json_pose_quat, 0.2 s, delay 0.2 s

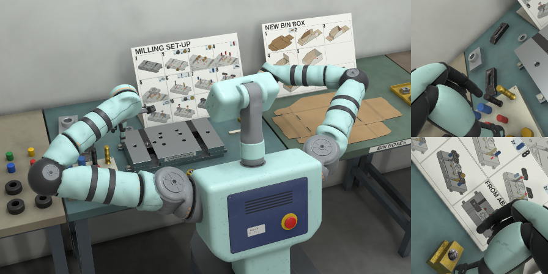R 624 -232 75, 0 0 -100, 98 19 0, 33, tips 12 8 104, 13 70 105, 5 37 63. L 420 295 203, 0 0 -100, -97 -23 0, 30, tips 13 -10 105, 12 -69 106, 5 -36 62. Base. Camera -820 530 1135, 74 -31 -60, -36 -93 4
{"right": {"position": [0.624, -0.232, 0.075], "rotation": [0.002, 0.635, 0.772, 0.000], "gripper": 0.033, "thumb": [0.012, 0.008, 0.104], "index": [0.013, 0.070, 0.105], "middle": [0.005, 0.037, 0.063]}, "left": {"position": [0.420, 0.295, 0.203], "rotation": [0.001, 0.785, -0.620, 0.002], "gripper": 0.030, "thumb": [0.013, -0.010, 0.105], "index": [0.012, -0.069, 0.106], "middle": [0.005, -0.036, 0.062]}, "base": [0.000, 0.000, 0.000]}

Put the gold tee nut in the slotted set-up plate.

{"right": {"position": [0.621, -0.231, 0.054], "rotation": [0.002, 0.632, 0.775, 0.000], "thumb": [0.013, 0.009, 0.104], "index": [0.013, 0.071, 0.105]}, "left": {"index": [0.013, -0.069, 0.106]}}
